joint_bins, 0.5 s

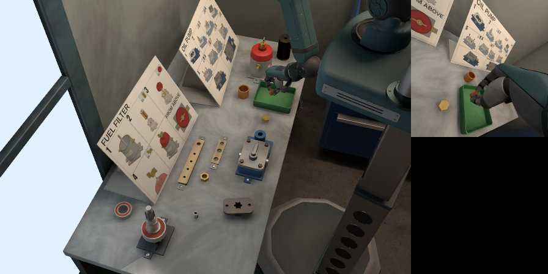R joints 21 86 125 -73 -1, 367 -101 131, 8 -4 -100, 93 -35 9, 3, tips 15 34 124, 16 61 125, 7 45 63. Torso joints 981. Camera -69 938 1207, 37 -52 -77, -83 -56 -2

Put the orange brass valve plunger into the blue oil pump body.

58 155 126 103 128 0 128 128 128 128 128 128 128 128 128 128
